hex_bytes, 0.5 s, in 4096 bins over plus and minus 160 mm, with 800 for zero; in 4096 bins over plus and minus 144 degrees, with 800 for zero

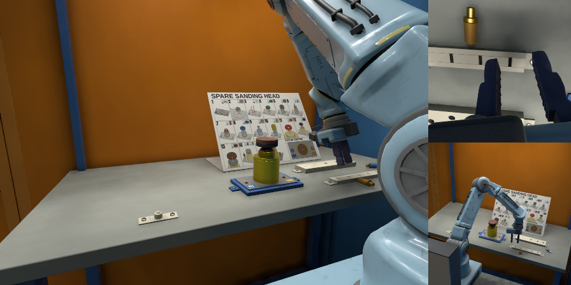R 363 157 579, 20 94 -29, -83 0 -56, 29. Camera 229, 0 18 98, 100 1 0

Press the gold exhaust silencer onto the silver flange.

9195D49C17A583C8E9978
